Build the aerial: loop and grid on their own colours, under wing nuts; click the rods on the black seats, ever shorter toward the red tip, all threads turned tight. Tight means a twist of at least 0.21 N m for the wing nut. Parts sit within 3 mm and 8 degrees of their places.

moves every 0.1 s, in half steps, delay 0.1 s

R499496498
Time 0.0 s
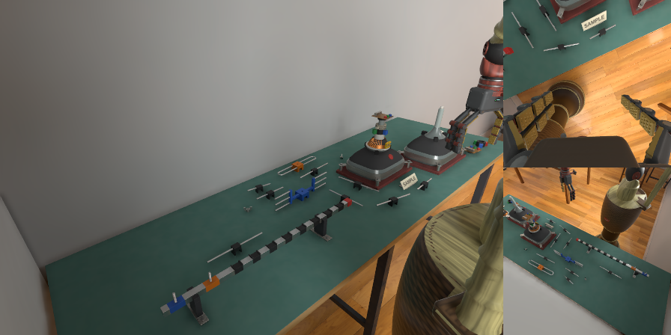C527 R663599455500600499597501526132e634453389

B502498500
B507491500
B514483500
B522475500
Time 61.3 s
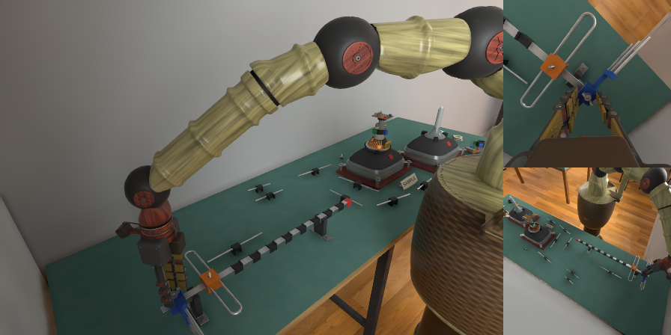C527 R452640370500600500487500401039e543516381

hold
hold
hold
hold
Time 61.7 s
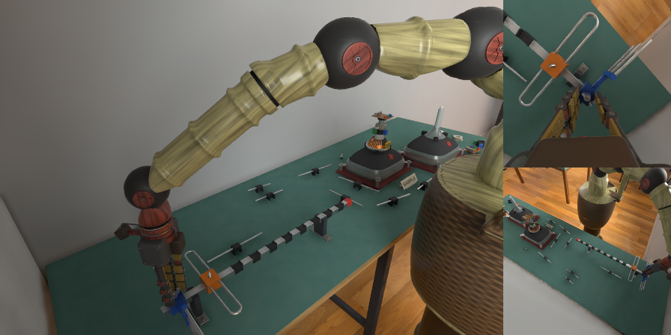C527 R452640370500600500487500401026e543516381

hold
hold
hold
R503494502500546500500
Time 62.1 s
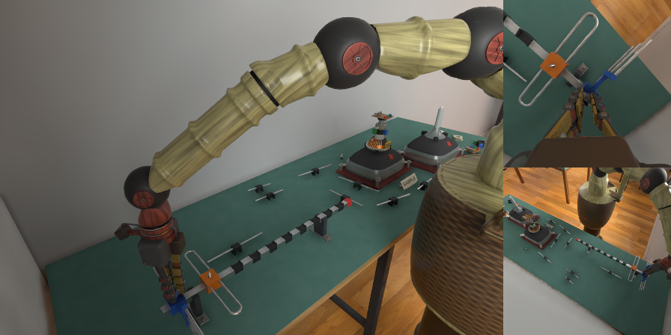C527 R452640370500600500487500401014e543516381

R503494502500592500495
R504494500500608500500
R504494500500610500500
R504494500500610500500
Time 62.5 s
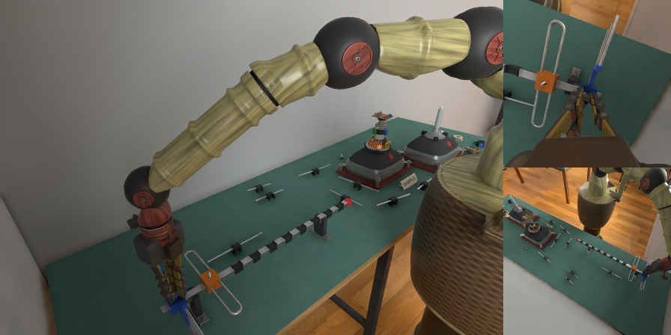C527 R452640370500600500430500429014e543516381

R504494500500610500500
R503494499500610500500
R503494499500610500500
R503494499498610499500
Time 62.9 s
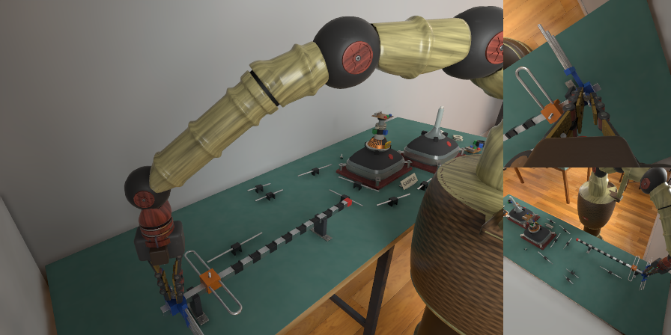C527 R452640370500600500400500504014e543516381

R503494499498610499500
R503494499498610499500
R503494499497610501500
R503494499497610501500
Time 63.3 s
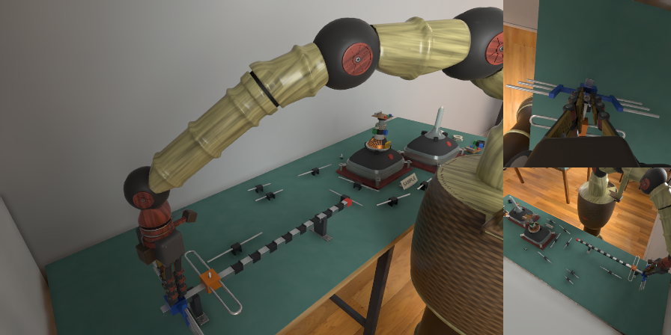C527 R452640370501600501436500577013e543516381

R502494501497610501500
R502494501499610502500
R502494501499610502500
R502494501497610501500
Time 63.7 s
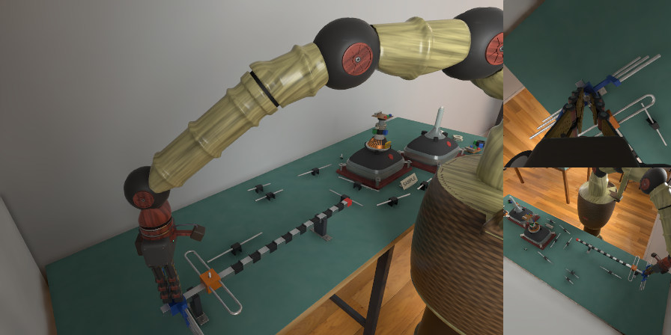C527 R452640370500600501514499599013e543516381

R502494501497610501500
R502494501499610502500
R502494501499610502500
R502494501499610502500
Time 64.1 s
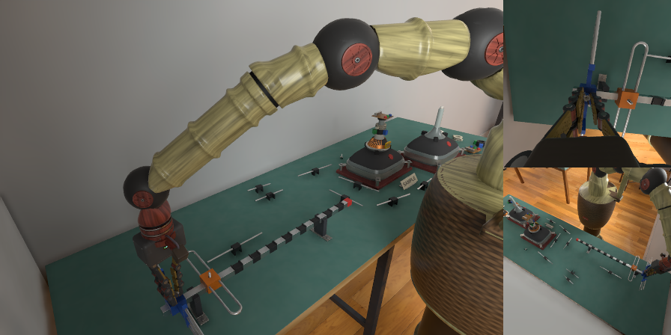C527 R452640370501600500582499557013e542516381

R502494501499610502500
R502494501499610502500
R502494501501610503500
R502494501501610503500
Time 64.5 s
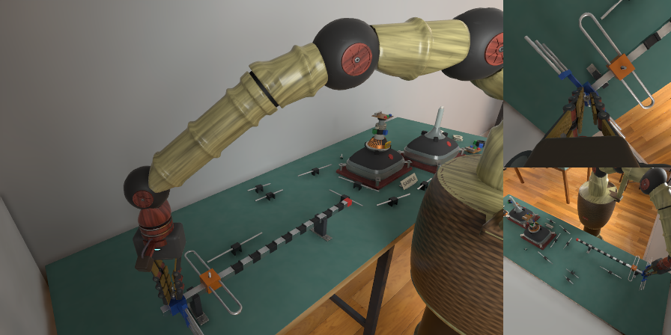C527 R452640370501600499597499477013e542516381

R502494501499610502525
R502494501500610500500
R503494502502602501500
R503494502502564501500
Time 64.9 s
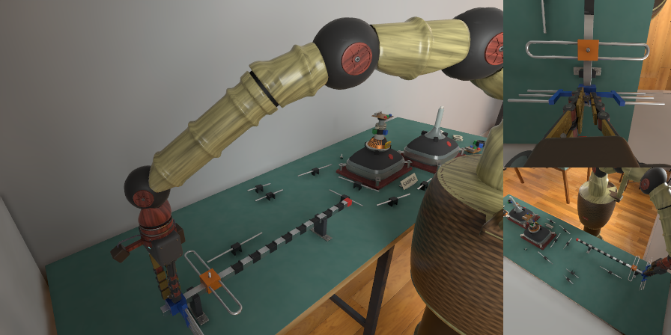C527 R452640370501600499549499413013e542516381

hold
hold
hold
hold
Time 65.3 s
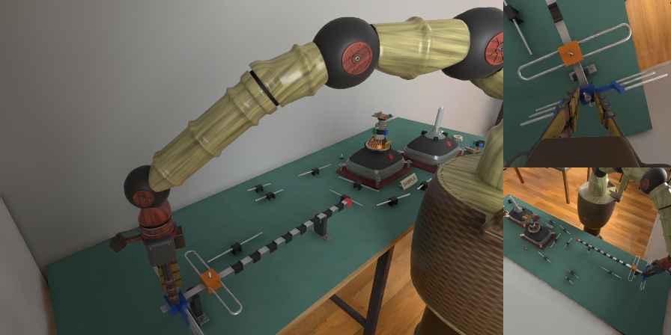C527 R452640370500600500532500405039e543516381

hold
hold
R503496499500454500500
R503496499500408500500
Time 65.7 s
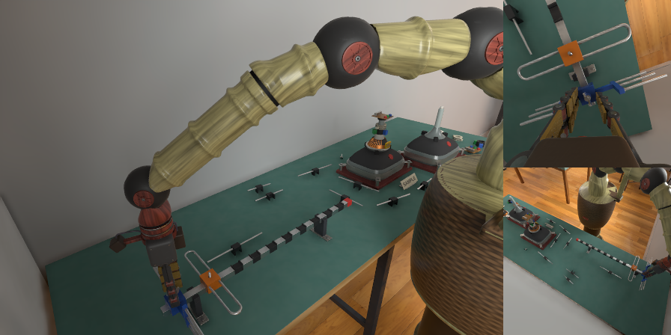C527 R452640370500600500545500411038e542516381

R503494499502392501500
R504494500501392503500
R504494500500390500500
R504496500500390500500
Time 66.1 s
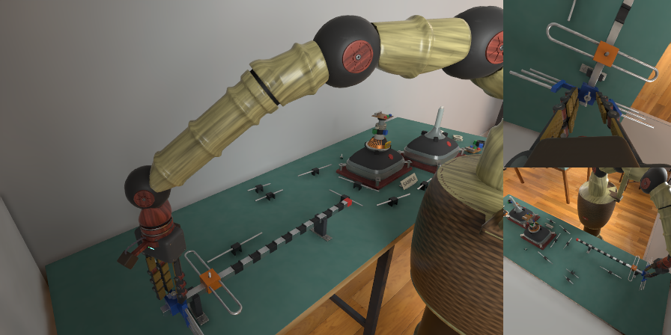C527 R452640370500600500596500472038e543515381

R503498499500390500500
R503496499502390501500
R503496499502390501500
R504494500500392500500
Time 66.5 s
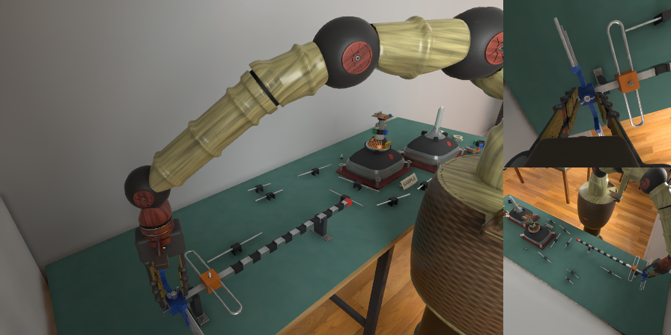C527 R452640370500600500585500553038e543516381

R504496500500392500500
R503496499502390501500
R503496499502390501500
R503494499502390501500
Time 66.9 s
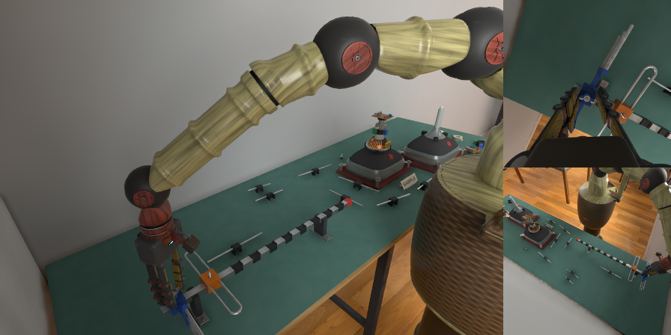C527 R452640370500600500518500598038e543516381

R504494500502390501500
R504496500500390500500
R503496499500392500500
R503496499502392501500
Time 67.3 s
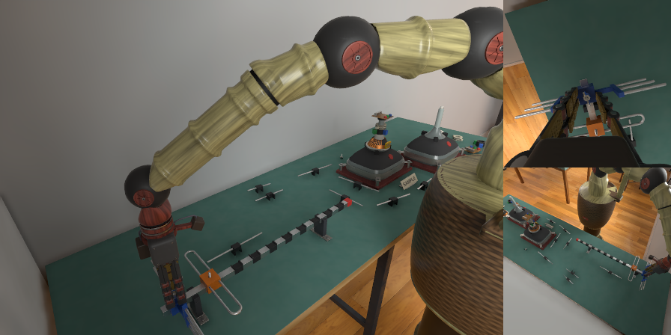C527 R452640370500600499440501580038e542516381

R503496499502390501500
R505496499502390501500
R504496500502390501500
R503494499502390501500
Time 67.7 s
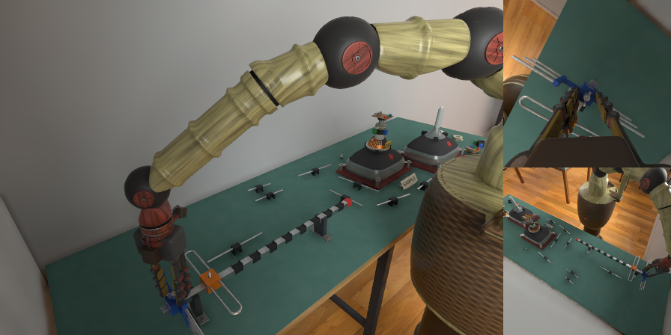C527 R452640370500600500400500509038e543515381

R503496499500392500500
R503496499500392500500
R504496500502390501500
R503494499502390501471
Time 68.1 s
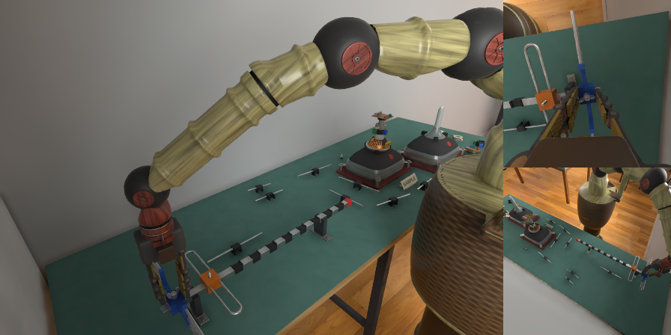C527 R452640370500600500426500432038e543516381

R504494498502390501500
R503496499500398500500
R504496500500436500500
hold
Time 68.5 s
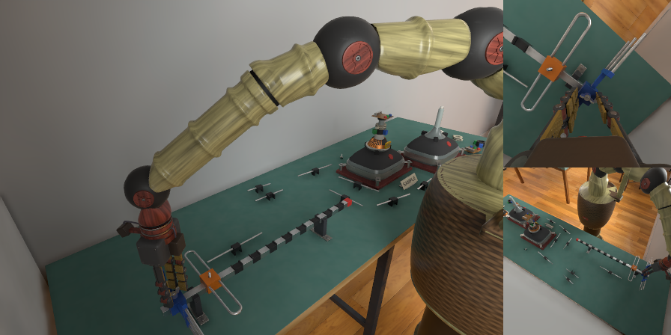C527 R452640370500600500486500401037e543516381

hold
hold
hold
hold
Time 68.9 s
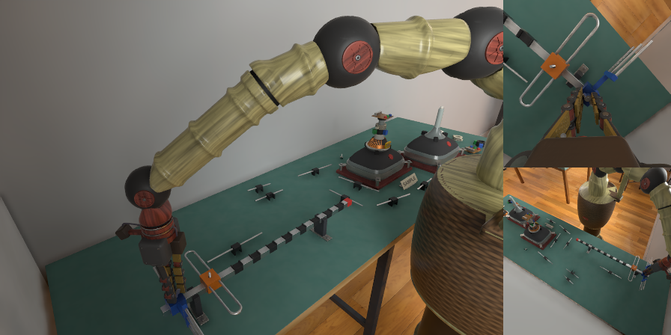C527 R452640370500600500487500401014e543515381

hold
R503494502500546500500
R503494502500592500496
R503494502500610500505
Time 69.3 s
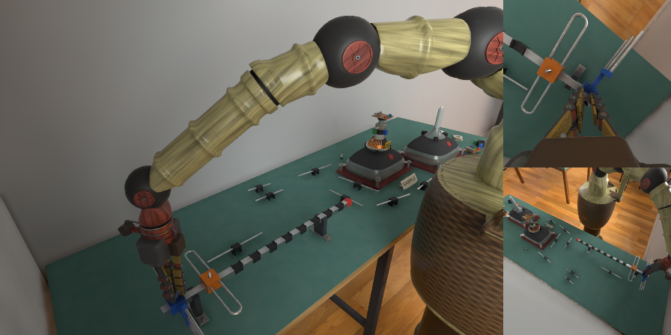C527 R452640370500600500455500410013e543515381

R503494502500612500500
R503494502500612500500
R503494502501610498500
R503494502499610497500
